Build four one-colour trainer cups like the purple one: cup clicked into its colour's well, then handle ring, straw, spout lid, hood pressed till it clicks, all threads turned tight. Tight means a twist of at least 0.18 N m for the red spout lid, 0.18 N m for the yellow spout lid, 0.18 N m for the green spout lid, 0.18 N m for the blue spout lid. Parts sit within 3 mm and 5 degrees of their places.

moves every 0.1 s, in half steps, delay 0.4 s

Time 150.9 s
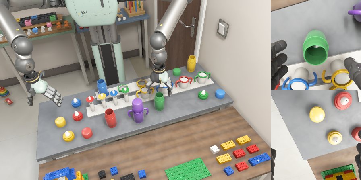C543 R373680429500600500600500504126t500425645i523574647m500574647r477574647e336578488 L517699458500600499400500503092t500555645i523446646m500446647r477446646e551590513

L498524504t500494500i500512500m500512500r500512500
Lt500494500i500512500m500512500r500512500
L499500502t500493500i500512500m500512500r500512500e501512498
Lt500491500i500511500m500512500r500511500
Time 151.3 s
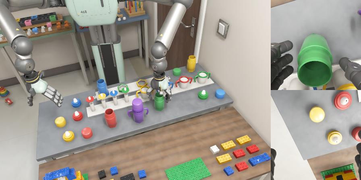C543 R373680429500600500600500504126t500425645i523574647m500574647r477574647e336578488 L517713458499600500400499503072t500546645i523457646m500457647r477457646e549596510

Lt500490500i500505500m500505500r500505500
Lt500499500i500501500m500501500r500501500
Lt500482496i500507498m500511497r500507498
L499496502t500465488i500517495m500523493r500517495
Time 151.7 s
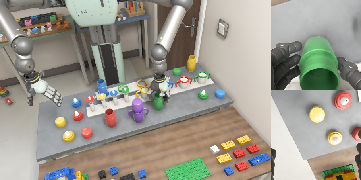C543 R373680429500600500600500504126t500425645i523574647m500574647r477574647e336578488 L517715458499600499400499503053t500540645i523471647m500470647r477471647e549598510

L499490502t500452477i500524491m500531489r500524491
L499478502t500454478
L499454502t500453477i500525491m500534488r500525491
L498430504i500525490
